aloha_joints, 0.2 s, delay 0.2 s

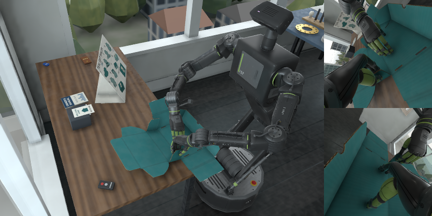R joints 46 23 -58 83 70 -61 -41, 491 -16 14, 8 2 -100, 15 99 3, 96, tips 15 -14 122, 21 106 124, 8 108 125, -13 107 121, -28 104 102. L joints 73 37 -90 79 101 -43 -60, 559 119 59, 26 3 -97, -7 100 1, 0, tips 13 -38 125, 20 -51 124, 4 -51 125, -13 -51 121, -28 -50 109. Torso joints 439. Base. Camera 1064 841 1134, -36 -66 -66, -89 45 3
[1.277, 0.653, -1.571, 1.374, 1.755, -0.755, -1.044, 0.00, 0.013, -0.038, 0.125, 0.020, -0.051, 0.124, 0.004, -0.051, 0.125, -0.013, -0.051, 0.121, -0.028, -0.050, 0.109, 0.805, 0.402, -1.010, 1.447, 1.219, -1.061, -0.710, 1.00, 0.015, -0.014, 0.122, 0.021, 0.106, 0.124, 0.008, 0.108, 0.125, -0.013, 0.107, 0.121, -0.028, 0.104, 0.102, 0.439, 0.000, 0.000, 0.000]

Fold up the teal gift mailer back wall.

[1.306, 0.708, -1.667, 1.545, 1.587, -0.644, -0.790, 0.00, 0.020, -0.063, 0.114, 0.020, -0.043, 0.121, 0.005, -0.046, 0.122, -0.012, -0.048, 0.120, -0.027, -0.048, 0.109, 0.793, 0.392, -1.020, 1.404, 1.215, -1.048, -0.733, 0.95, 0.014, -0.008, 0.123, 0.021, 0.106, 0.125, 0.003, 0.102, 0.128, -0.013, 0.107, 0.121, -0.029, 0.104, 0.102, 0.439, 0.000, 0.000, 0.000]
